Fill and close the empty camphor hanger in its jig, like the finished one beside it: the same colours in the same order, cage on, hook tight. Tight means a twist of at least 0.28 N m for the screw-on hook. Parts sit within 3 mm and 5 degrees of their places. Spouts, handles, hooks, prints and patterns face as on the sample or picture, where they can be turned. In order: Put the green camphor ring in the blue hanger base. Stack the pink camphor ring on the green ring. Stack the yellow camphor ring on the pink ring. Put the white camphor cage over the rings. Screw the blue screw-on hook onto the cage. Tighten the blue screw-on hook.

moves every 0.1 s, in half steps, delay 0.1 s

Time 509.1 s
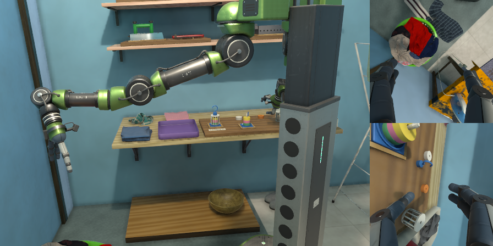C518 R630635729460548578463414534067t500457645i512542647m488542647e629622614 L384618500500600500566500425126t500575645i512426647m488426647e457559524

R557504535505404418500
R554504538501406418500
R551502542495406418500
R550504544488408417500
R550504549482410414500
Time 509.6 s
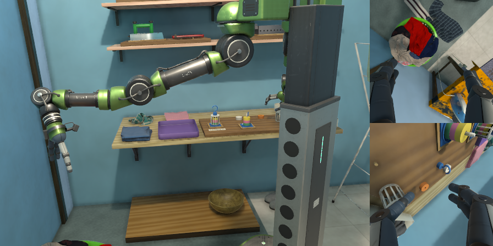C518 R640636735450569552418444496067t500457645i512542647m488542647e633620628 L384617500500600500566500425126t500575645i512426647m488426647e457559524

R554508554476412415500
R553512556472414414500
R552518554468422422500
R546526548470432430500
R534532536474450448500
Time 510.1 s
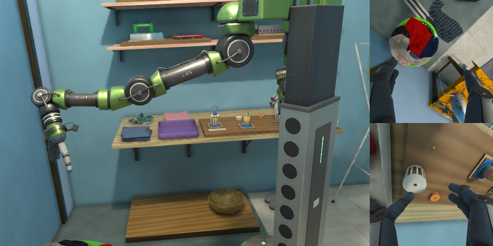C518 R652639745481598511417490445067t500457645i512542647m488542647e634611650 L384617500500600500566500425126t500575645i512426647m488426647e457559524

R519534520484468466500
R508526510492484480500
hold
hold
hold
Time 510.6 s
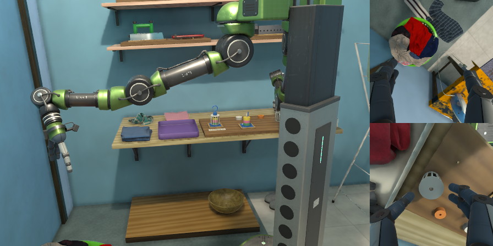C518 R657644748500600500428500431067t500457645i512542647m488542647e633610654 L384617500500600500566500425126t500575645i512426647m488426647e457559524

R496502500500500500500
hold
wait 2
R499512498t500502500i500497500m500497500
R501522497t500504500
R501534497t500503500i500497500m500497500
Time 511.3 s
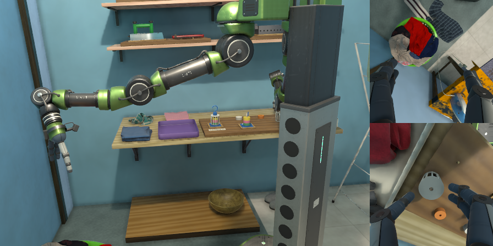C518 R657645748500600500428500431064t500459645i512540647m488540647e633610653 L384618500500600500566500425126t500575645i512426647m488426647e457559524

R500538500t500503500i500498500m500498500
R498534501t500507499i500495499m500495499
R498528501t500505500i500495500m500495500
Rt500505500i500495500m500495500
Rt500504500i500499500m500495500
